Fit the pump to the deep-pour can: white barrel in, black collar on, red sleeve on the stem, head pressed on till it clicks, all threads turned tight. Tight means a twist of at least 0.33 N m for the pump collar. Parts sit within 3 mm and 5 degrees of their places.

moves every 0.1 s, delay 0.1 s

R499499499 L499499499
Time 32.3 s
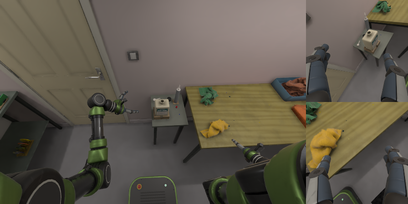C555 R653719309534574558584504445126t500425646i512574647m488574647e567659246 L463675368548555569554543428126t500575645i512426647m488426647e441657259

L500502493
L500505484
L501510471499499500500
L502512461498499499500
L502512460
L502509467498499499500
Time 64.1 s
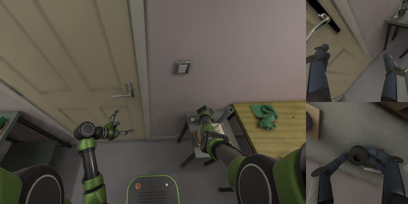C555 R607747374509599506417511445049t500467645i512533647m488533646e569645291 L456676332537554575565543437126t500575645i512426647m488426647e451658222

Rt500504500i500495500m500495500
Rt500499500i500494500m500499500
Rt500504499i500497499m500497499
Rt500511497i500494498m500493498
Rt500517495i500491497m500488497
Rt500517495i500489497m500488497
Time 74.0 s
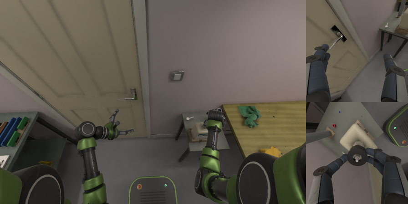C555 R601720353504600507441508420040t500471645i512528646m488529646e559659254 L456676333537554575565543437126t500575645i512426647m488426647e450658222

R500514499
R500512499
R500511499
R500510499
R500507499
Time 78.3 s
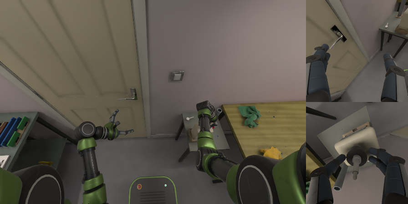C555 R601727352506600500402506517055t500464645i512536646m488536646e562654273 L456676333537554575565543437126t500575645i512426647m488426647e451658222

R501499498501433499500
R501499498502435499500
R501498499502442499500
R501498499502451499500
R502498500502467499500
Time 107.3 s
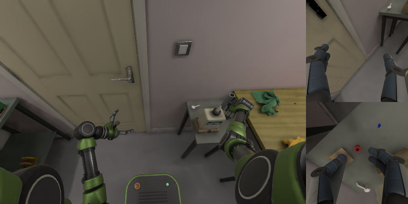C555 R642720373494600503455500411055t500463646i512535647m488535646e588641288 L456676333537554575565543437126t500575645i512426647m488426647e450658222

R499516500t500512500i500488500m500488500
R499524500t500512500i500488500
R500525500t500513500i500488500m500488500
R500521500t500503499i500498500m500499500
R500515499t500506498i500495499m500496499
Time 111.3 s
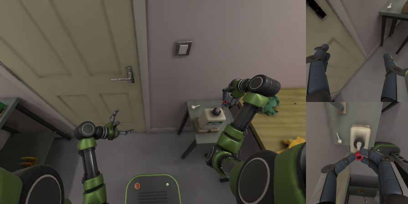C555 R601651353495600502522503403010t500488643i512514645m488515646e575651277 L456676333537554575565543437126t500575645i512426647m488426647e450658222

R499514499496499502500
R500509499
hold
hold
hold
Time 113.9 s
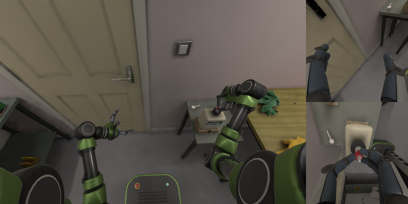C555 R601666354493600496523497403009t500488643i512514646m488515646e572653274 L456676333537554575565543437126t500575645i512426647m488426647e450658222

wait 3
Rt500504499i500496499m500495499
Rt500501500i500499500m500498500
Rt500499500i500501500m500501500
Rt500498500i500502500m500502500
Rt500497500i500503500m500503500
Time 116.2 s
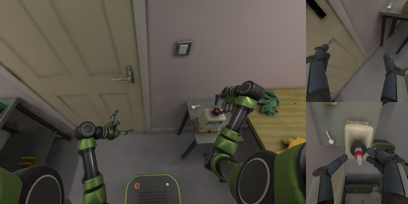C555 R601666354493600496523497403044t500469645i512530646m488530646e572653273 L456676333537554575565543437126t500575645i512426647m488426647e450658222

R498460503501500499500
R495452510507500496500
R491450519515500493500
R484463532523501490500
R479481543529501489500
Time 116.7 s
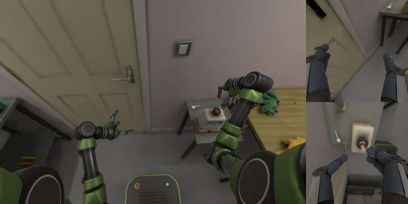C555 R599650358498600505523505403044t500469645i512530646m488530646e574650279 L456676333537554575565543437126t500575645i512426647m488426647e450658222

R475504550530500490500
R475521553528500491500
R476536552523500494500
R479546548517500497500
R482555541
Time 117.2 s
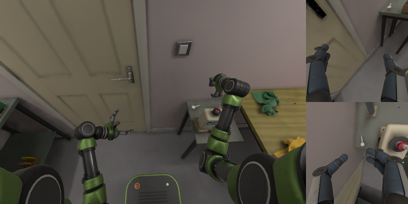C555 R590654380509591540525537410044t500469645i512530646m488530646e566654272 L456676333537554575565543437126t500575645i512426647m488426647e451658222

R485562535505500501500
R488566527
R491570521499500502500
R494572514493500502500
R496573509487500503500
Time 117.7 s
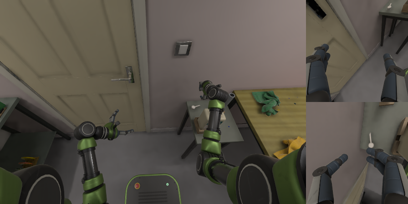C555 R585682393508590543525540412044t500469645i512530646m488530646e563655271 L456676333537554575565543437126t500575645i512426647m488426647e451658222

R498572506480500504500
R499571504475500506500
R500565503472500506500
R500557502473500505500
R500543500479500504500
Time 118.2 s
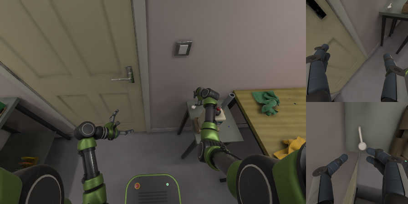C555 R584708395502599516523515404044t500469645i512530646m488530646e565650283 L456676333537554575565543437126t500575645i512426647m488426647e451658222

R500529499487500502500
R499518498493500501500
R499511498
hold
hold
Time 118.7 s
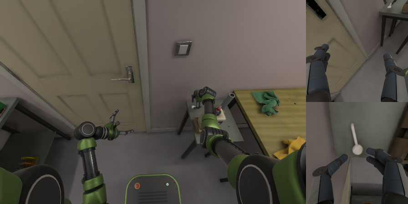C555 R584719394500600500523500403044t500469645i512530646m488530646e568643295 L456676332537554575565543437126t500575645i512426647m488426647e451658222

hold
R500500499
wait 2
R500507499t500504500i500496500m500496500
R501516499
R501523499t500504500i500496500m500496500
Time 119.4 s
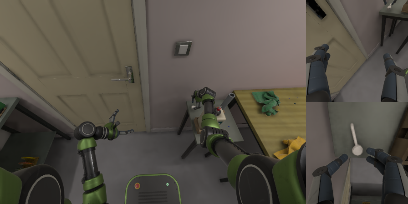C555 R584721394500600500523500403041t500471645i512529646m488529646e568642296 L456676332537554575565543437126t500575645i512426647m488426647e451658222

R501524500501500500500t500503500
R500520500t500511497i500492498m500492498
R500514499t500503500i500498500m500498500
R500507499t500509498i500493499m500493499
Rt500494502i500503501m500503501
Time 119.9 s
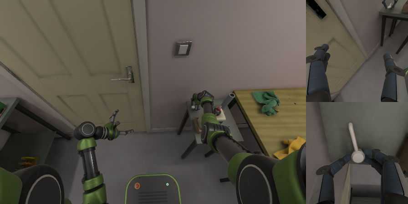C555 R584729394500600500523500403027t500479644i512523645m488523645e569640299 L456676332537554575565543437126t500575645i512426647m488426647e451658222

Rt500494501i500503501m500503501
Rt500493502
hold
Rt500499500
Rt500506500i500495500m500496500
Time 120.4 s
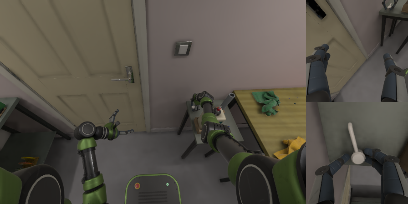C555 R584730394500600500523500403035t500473646i512525646m488525646e569639300 L456676332537554575565543437126t500575645i512426647m488426647e451658222

hold
Ri500495500m500495500
Rt500506500i500495500m500495500
Rt500506500i500495500m500495500
Rt500503500i500495500m500495500
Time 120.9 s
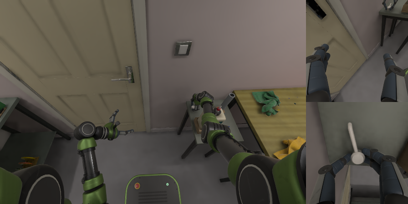C555 R584730394500600500523500403021t500481646i512519647m488519647e569639300 L456676332537554575565543437126t500575645i512426647m488426647e451658222

Rt500506497i500495498m500496498
Rt500518491i500487494m500487494
Rt500529484i500479490m500479490
Rt500530483i500476489m500476489
R500495499t500528485
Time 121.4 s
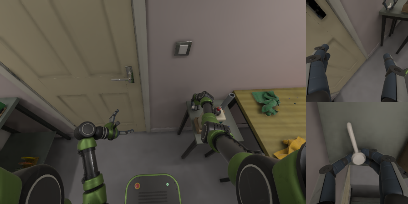C555 R584730394500600500523500403016t500485644i512517646m488518646e569639300 L456676332537554575565543437126t500575645i512426647m488426647e451658222

R500489499t500526486
R500478499503500500500
R500464499508501499500
R499450498513502498500
R499438496517504497500
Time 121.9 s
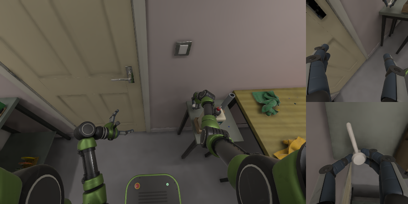C555 R584721394501600507522507403016t500485643i512517646m488518646e567645292 L456676332537554575565543437126t500575645i512426647m488426647e451658222

R499430496518505497500
R500426495517506498500
R501426494514506499500
R503426491510507500500
R505427486506507500500
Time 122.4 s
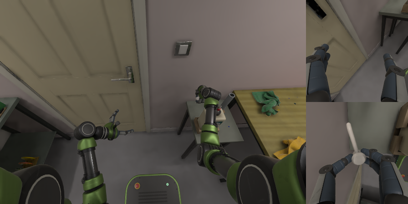C555 R585692393505596528515527405016t500485643i512517646m488518646e564653278 L456676333537554575565543437126t500575645i512426647m488426647e451658222

R507429480503507501500
R510432473501507501500
R513436466499508501500
R516441459497508501500
R519448453493508502500
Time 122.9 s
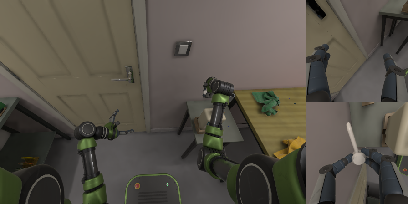C555 R588668385506595530506530405016t500485643i512517646m488518646e564654275 L456676333537554575565543437126t500575645i512426647m488426647e451658222

R522455447489507503500
R523461443485506504500
R524470442483505505500t500525487i500475489m500475489
R523481445482504506500
R519494455483503505500
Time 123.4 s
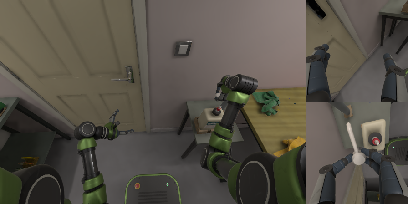C555 R598651361503599512496512401016t500485643i512517646m488518646e569652276 L456676333537554575565543437126t500575645i512426647m488426647e451658222

R513506469487502504500
R506511483492501503500
R502512492
R500509497
hold
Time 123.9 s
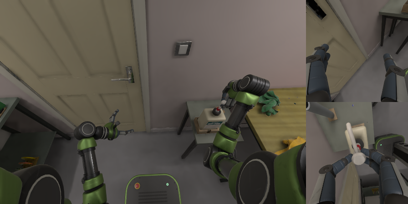C555 R602654353499600500493500400016t500485643i512517646m488518646e571652275 L456676333537554575565543437126t500575645i512426647m488426647e450658222

hold
hold
hold
R499502500498503500500
R499505501495505501500
R498507501494506502500
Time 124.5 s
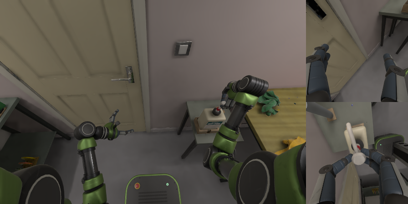C555 R602655353499600499492499400016t500485643i512517646m488518646e571653275 L456676333537554575565543437126t500575645i512426647m488426647e450658222

R499507501494506503500
R499507501496504502500
R499506500
R499506499t500525488i500475488m500475488
R499506499
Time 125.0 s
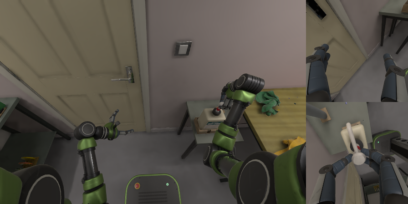C555 R601658354496600493486492401016t500485643i512517646m488518646e571652277 L456676333537554575565543437126t500575645i512426647m488426647e450658222

hold
R500504499
hold
hold
R500505499
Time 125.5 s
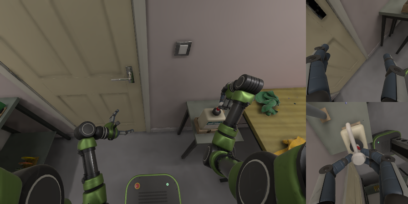C555 R601659354496600493486492401015t500485643i512517645m488517645e571652277 L456676333537554575565543437126t500575645i512426647m488426647e451658222

R500507499
R500510499
R500511499
R500512499
R499514499
R499515500t500527485i500478491m500478491
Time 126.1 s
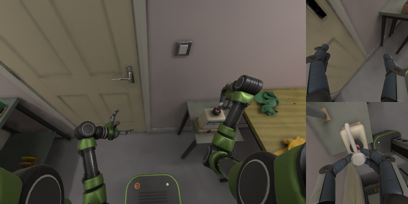C555 R602660354497600493486493401015t500485643i512516645m488516645e571652277 L456676333537554575565543437126t500575645i512426647m488426647e451658223

R499516500
hold
hold
hold
hold
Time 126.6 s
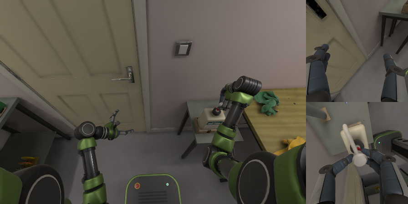C555 R602661355497600493486493401014t500487642i512518645m488518645e571652277 L456676333537554575565543437126t500575645i512426647m488426647e451658223

R499515498
R499517498
R500519498
R500519498
R500515498
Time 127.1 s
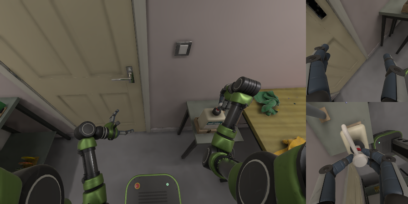C555 R602663355497600493486493401014t500487641i512518646m488518645e571653276 L456676333537554575565543437126t500575645i512426647m488426647e451658223

hold
hold
Rt500519491m500483493
Rt500518491
hold
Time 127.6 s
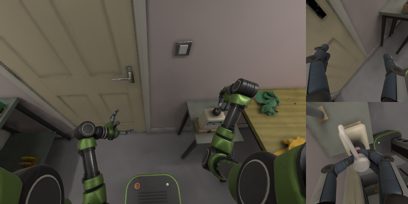C555 R601666354496600492486491401002t500493640i512513644m488512644e570653275 L456676333537554575565543437126t500575645i512426647m488426647e451658222

R500504498
hold
R500503498t500515492i500484493m500485493
R500501499500500500500t500502499i500495498m500496498
R500499499t500485505i500508502m500509502
Rt500480506i500513503m500514503
Rt500479505i500515503m500516503
Rt500489502m500510501
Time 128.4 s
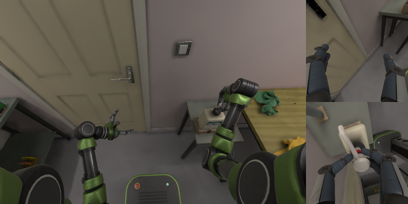C555 R601666354496600491486491401026t500479645i512521646m488521646e570653274 L456676333537554575565543437126t500575645i512426647m488426647e450658222

Rt500497500i500503500m500503500
hold
R500497499501500499500
R500493498502500498500
R499489497504500498500
R499485496506500498500
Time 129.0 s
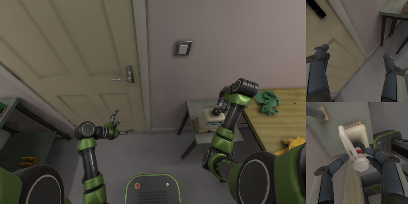C555 R601664354497600493486493401038t500472645i512527647m488527647e569653274 L456676333537554575565543437126t500575645i512426647m488426647e450658222

R499485496506500498500
R500487497505500498500
R500491498503500498500
hold
hold
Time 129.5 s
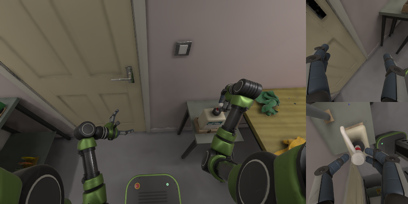C555 R601660353500600500486500401038t500472645i512527647m488527647e569654272 L456676333537554575565543437126t500575645i512426647m488426647e450658222

hold
R499499499t500504500i500495500m500496500
Rt500505500m500495500
Rt500505500i500495500m500495500
Rt500505500i500494500m500495500
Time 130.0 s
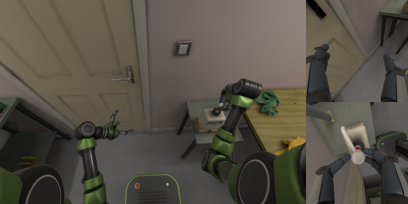C555 R601659353500600500486500401029t500477645i512522647m488523647e569654272 L456676333537554575565543437126t500575645i512426647m488426647e450658222

Rt500505500i500494500m500495500
R499500498t500505500i500494500m500495500
R499502499t500505500i500499500m500500499
R499504499t500505498i500495498m500495498
R500506499t500517492i500485494m500486495
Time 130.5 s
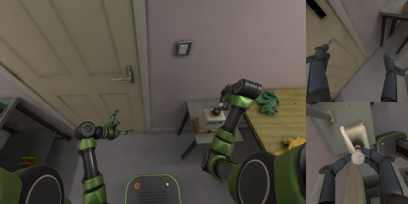C555 R601660353501600500486500401020t500482646i512519647m488520646e569654272 L456676333537554575565543437126t500575645i512426647m488426647e450658222

R500507499t500526486i500476490m500477491
Rt500528484i500475489m500476490
hold
R499504498t500526486
Rt500525487
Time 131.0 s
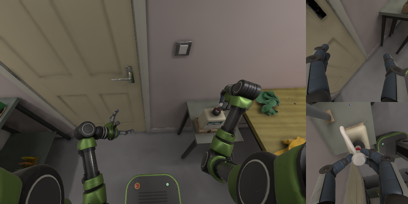C555 R601661353501600500486500401014t500485643i512516646m488517646e569654272 L456676333537554575565543437126t500575645i512426647m488426647e451658222

Ri500475489
hold
hold
R500502498
R500500498
R500499498
R500498498
R499497498
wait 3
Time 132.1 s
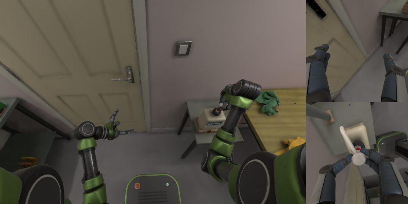C555 R601661353500600500486500401015t500485643i512516646m488517646e568654271 L456676332537554575565543437126t500575645i512426647m488426647e450658222

R500499499496500501500
R500499500492500502500
R500500500492500502500
hold
hold
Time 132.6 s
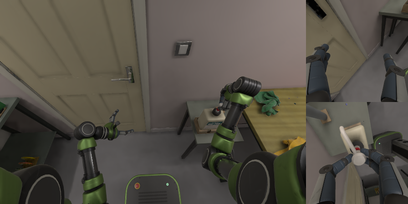C555 R601661353499600492486492401014t500485643i512516646m488517646e570653275 L456676333537554575565543437126t500575645i512426647m488426647e451658222

R499499499499500500500
hold
hold
Rt500513495i500487495m500488496
R499499499501500500500t500499500i500499500m500499500
Rt500499500i500501500m500501500
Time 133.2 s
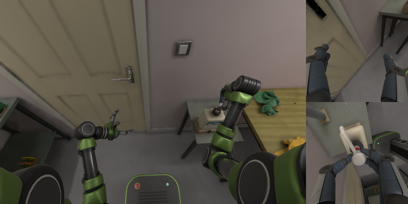C555 R601661353499600492486491401015t500485643i512517646m488517646e570652276 L456676333537554575565543437126t500575645i512426647m488426647e450658222

Rt500498500i500502500m500502500
Rt500497500i500503500m500503500
R500497499t500492501i500509500m500508500
R500490499t500481501i500520499m500519499
R500480499t500482501i500519499m500517500
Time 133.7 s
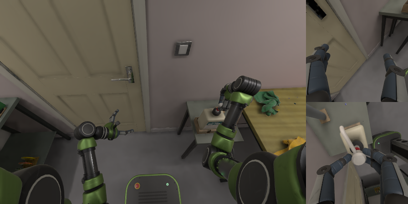C555 R601660353499600492486492401029t500478644i512523647m488524646e570653276 L456676333537554575565543437126t500575645i512426647m488426647e450658222

R499472497t500487501i500512500
R497468494501500499500i500504500m500504500
R495471489506500497500m500501500
R492476482513500495500t500499500
R490482476518500493500
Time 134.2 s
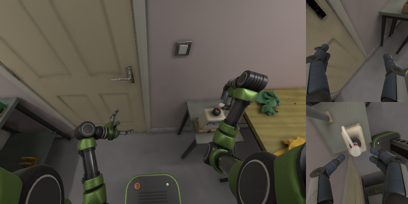C555 R600649351501600498486498401060t500462646i512538646m488538646e571652277 L456676333537554575565543437126t500575645i512426647m488426647e450658222

R488486471520500493500
R487488469521500492500
R487489469521500492500
R488490473519499493500
R490492477516499494500
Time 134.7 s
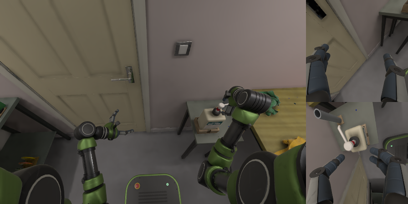C555 R596645341510597524487525404060t500461645i512538646m488538646e564658261 L456676333537554575565543437126t500575645i512426647m488426647e451658222

R494494485510500496500
hold
hold
hold
R499500499
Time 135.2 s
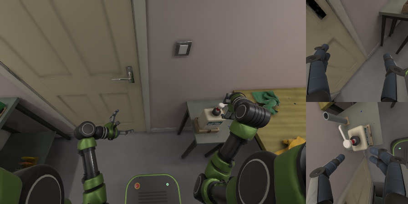C555 R594643337514593535488536408060t500461645i512538646m488538646e558659248 L456676333537554575565543437126t500575645i512426647m488426647e451658222

hold
hold
hold
hold
hold
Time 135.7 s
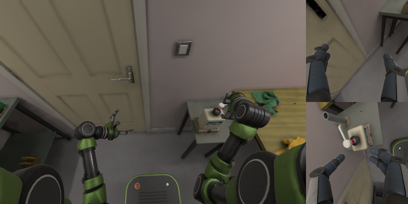C555 R594643337514593534488536408060t500461645i512538646m488538646e557659248 L456676333537554575565543437126t500575645i512426647m488426647e451658222

hold
hold
hold
hold
hold
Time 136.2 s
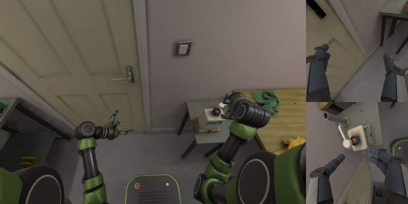C555 R594643337514593534488536407060t500461645i512538646m488538646e557659248 L456676333537554575565543437126t500575645i512426647m488426647e450658222

done
